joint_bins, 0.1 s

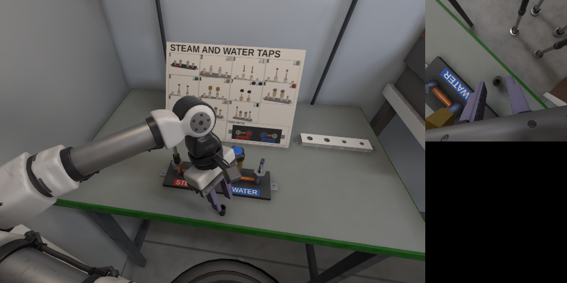R joints -87 95 78 139 59 87 70, 495 26 66, -18 -28 -94, -84 54 0, 32. Torso joints 572. Base. Head 8 46. Camera 250 12 515, 69 10 -72, 15 -99 0

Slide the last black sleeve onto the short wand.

128 127 131 128 131 127 128 73 128 128 128 128 128 128
